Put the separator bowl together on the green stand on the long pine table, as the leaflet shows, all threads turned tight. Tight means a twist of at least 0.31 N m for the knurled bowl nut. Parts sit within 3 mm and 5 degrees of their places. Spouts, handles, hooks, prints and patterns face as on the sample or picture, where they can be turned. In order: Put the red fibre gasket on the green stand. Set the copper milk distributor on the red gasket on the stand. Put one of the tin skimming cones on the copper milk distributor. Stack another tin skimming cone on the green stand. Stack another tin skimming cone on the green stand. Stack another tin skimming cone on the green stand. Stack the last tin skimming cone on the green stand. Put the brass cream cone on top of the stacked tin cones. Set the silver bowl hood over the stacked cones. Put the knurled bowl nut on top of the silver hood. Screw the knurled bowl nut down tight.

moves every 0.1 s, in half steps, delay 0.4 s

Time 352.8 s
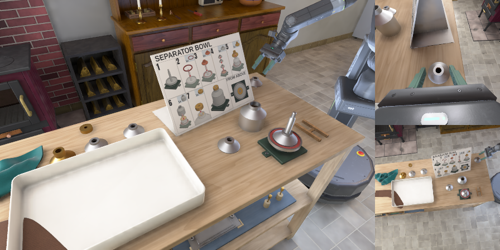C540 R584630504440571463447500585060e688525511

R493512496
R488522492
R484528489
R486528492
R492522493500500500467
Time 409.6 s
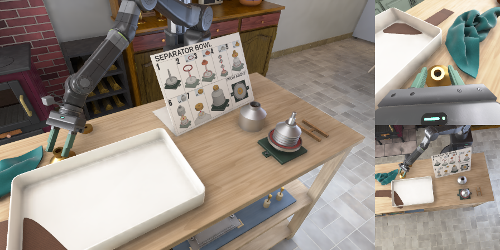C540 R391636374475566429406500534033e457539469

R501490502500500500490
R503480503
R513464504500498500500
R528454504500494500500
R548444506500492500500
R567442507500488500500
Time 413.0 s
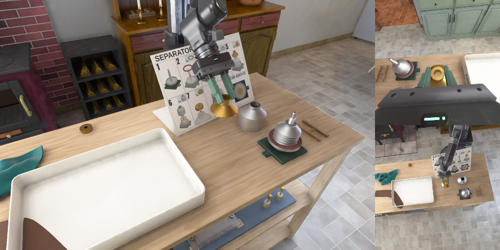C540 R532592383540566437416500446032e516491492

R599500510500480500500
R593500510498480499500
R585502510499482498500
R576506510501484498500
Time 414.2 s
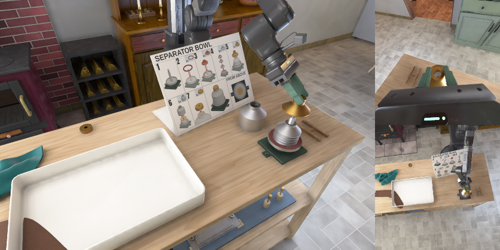C540 R583595388560567455440500420032e534497487

hold
R498498501
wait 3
R499506502
R499514504
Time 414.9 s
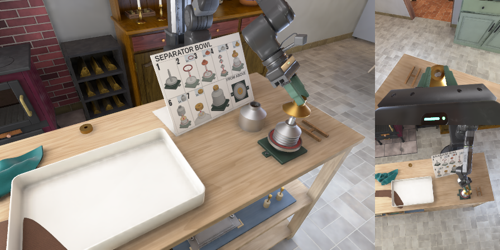C540 R583595388560566455440500420032e534497487

R499526504
R499536504
R499542502
R499540504
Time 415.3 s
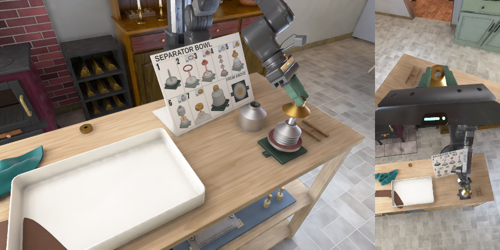C540 R583596388560566455440500420032e534498486

R501538504
R501532502
R499526502
R499520504500498500528
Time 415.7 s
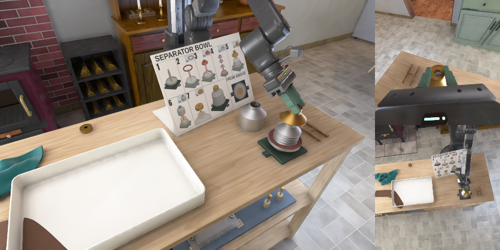C540 R583605388560567455440500420032e535501482

R499512504
R499508502
hold
hold
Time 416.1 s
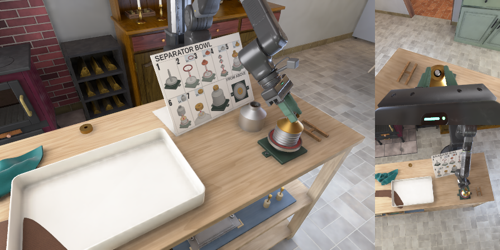C540 R583612388560566455440500420032e535505479

hold
hold
hold
R496494505
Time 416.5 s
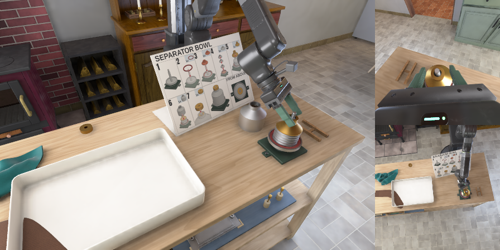C540 R583613388560567456440500420060e535505478

R491488508
R483480514
R475474520
R468470530500498500500
R462470539499496502512
R456476552501490502500
R451484561503486503500
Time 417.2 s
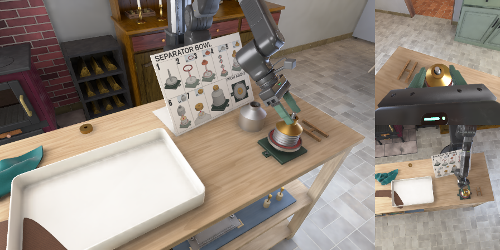C540 R580610390560566456440500420060e533502481

R450496571503480505500
R448504579502478507500
R452510578503478505500
R459514571505478506500
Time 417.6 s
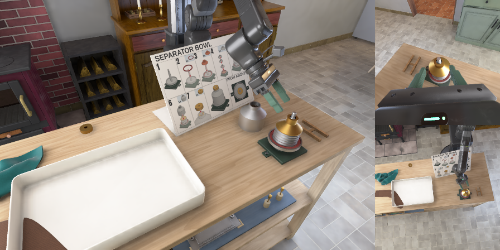C540 R571605399561568459445500417070e527495488

R469520558503482505500
R481522543501486504500
R493524525501492502500
R501522511
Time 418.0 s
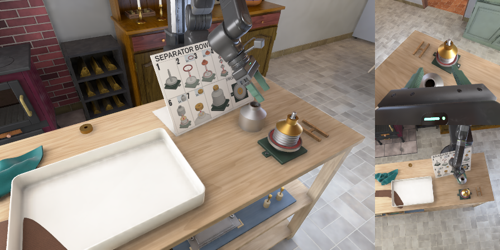C540 R560606415564571470458500409072e521491492

R503514505
R503508503
R503504503
hold
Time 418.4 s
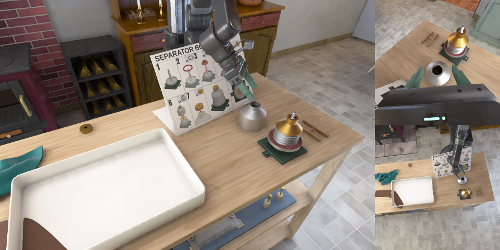C540 R557611423565572477466500406072e520492491

hold
hold
R504504499
R511512497
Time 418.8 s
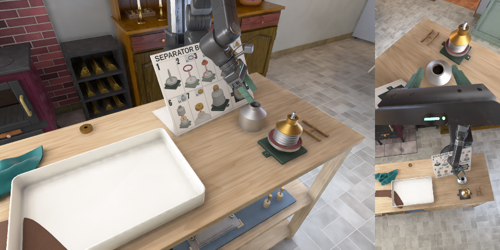C540 R558613423565573477466500406072e520492490

R518522497
R520528495
R518526497
R513522498500498500465
R506514500
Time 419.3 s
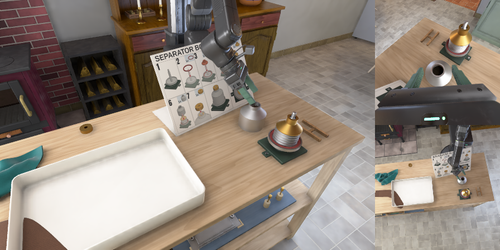C540 R559615422565573477466500406072e521494487

R504506501
R501502502
hold
hold
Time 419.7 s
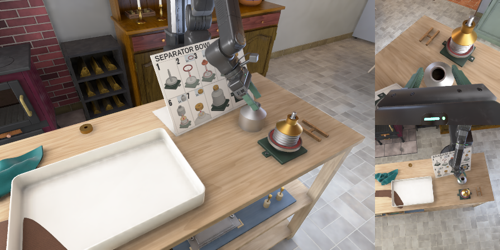C540 R563621421565573477467500406071e523498483

hold
R499500502499500502490
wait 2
R499494502500502500500
R499484502500504500500
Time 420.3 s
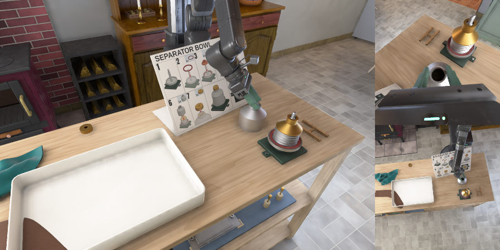C540 R563621421565573477467500406043e524498483

R502464499500506500500
R506446493498508499500
R510428486498508499500
R514416481500510500500
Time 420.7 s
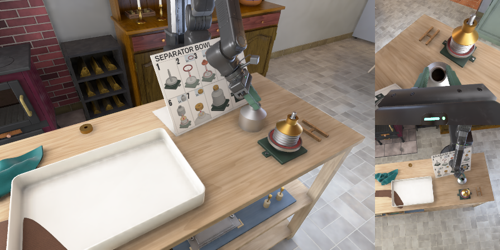C540 R563621421564573477466500406043e524497484

R518410474500512500500
R520410468498512499500
R523410465498510499500
R523410465498510499500
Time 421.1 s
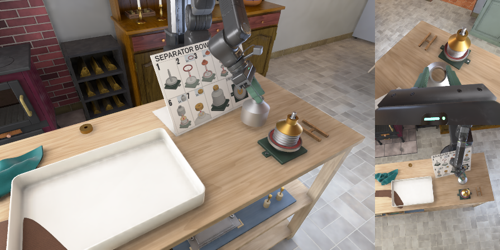C540 R564609418563573473461500408043e524490493

R526420462498512499500
R529436456498512499500
R534456447500512500500
R536474442501512498500
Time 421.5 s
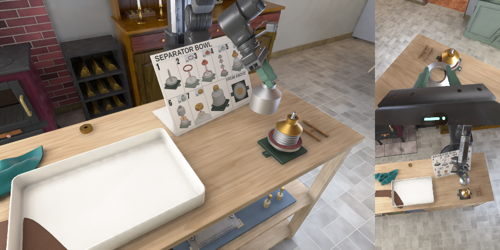C540 R569589411560573468453500412043e525485502

R536490442499510498500
R530502448498508499500
R524516461498506499500
R516528473498504499500
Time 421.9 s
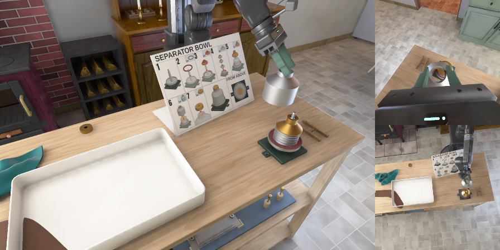C540 R576578400557573463445500416043e529487500

R508540488
R501552498
R499560504
R499564504
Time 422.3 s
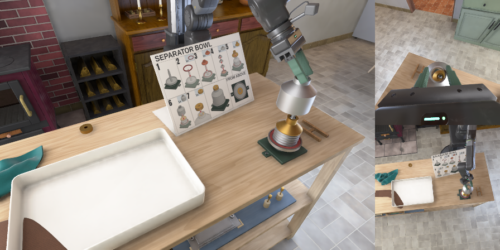C540 R582580389555573459441500420043e534492493

R499560502
R498554501
R499544504
R499530504
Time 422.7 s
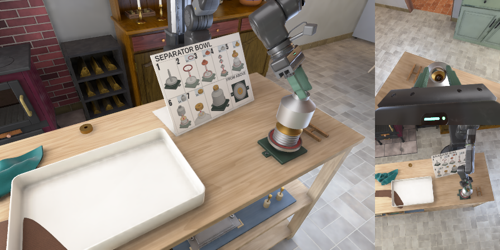C540 R583593388555573459440500420043e536497487

R499516504
R499506504
hold
hold
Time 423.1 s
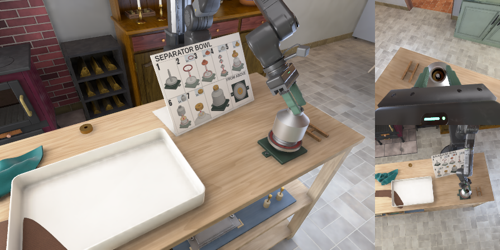C540 R583604388555573459440500420043e537501483

R499496502
hold
hold
R499498502
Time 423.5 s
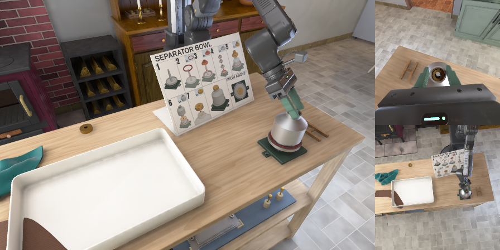C540 R583606388555573459440500420043e537502482

R499502502
R499506502
R499508502
R499510504
R499510502500500500529
R499508502
R499502502
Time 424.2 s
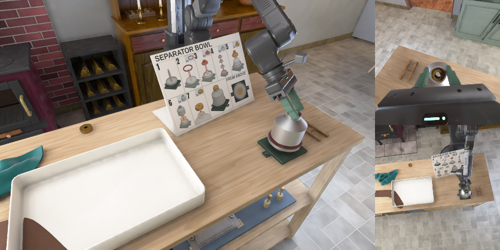C540 R583608388555573459440500420043e537503481

R499500504
hold
hold
hold
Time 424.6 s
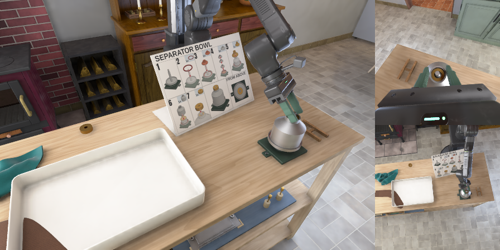C540 R583610388555573459440500420060e538504480

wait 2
R494494505
R489488509
R483478516
R474472519
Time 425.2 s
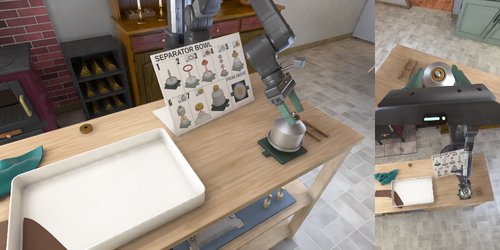C540 R583611388555573459440500420072e538504480

R460470522501500502500
R446472520503498505500
R433480514507496506500
R421492506508494509500
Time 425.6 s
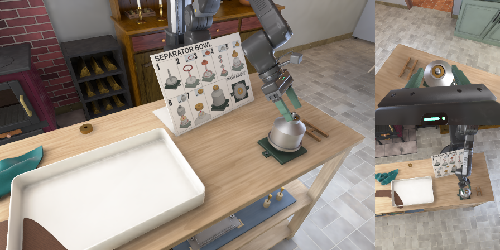C540 R579607390555573459440500420072e535500483

R409502499509490513500
R400512492510490515500
R397516489510490515500
R397516489510490517500
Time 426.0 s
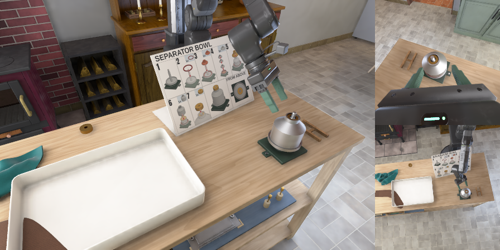C540 R565603393552577463442500418072e528496486

R396516491508488517500
R398516491508490515500
R396518491508490515500
R397518489508490517500
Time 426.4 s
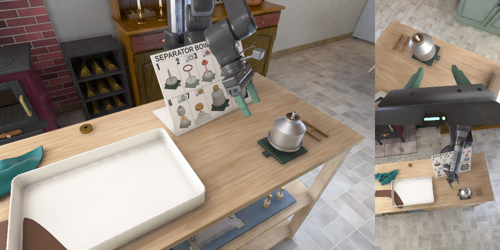C540 R542606391545585473449500414072e520499481

R397516489506490516500
R398514491506490514500
R398516493506488514500
R398516493506488516500
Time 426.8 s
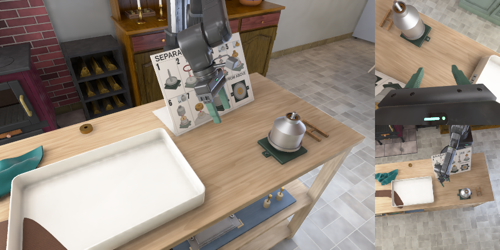C540 R519610388537591482456500410072e512504475

R399516498504490514500
R398516506504490514500
R397514516504488514500
R402514524502488513500
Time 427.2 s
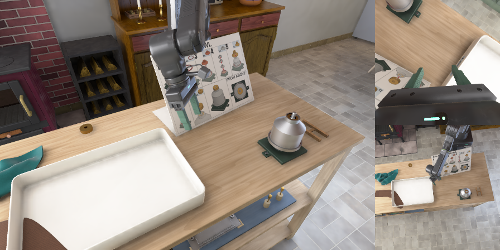C540 R496614386528595489465500407072e503511470

R402514530502490513500
R403514534503490511500
R402514536503490511500
R400512538501488511500
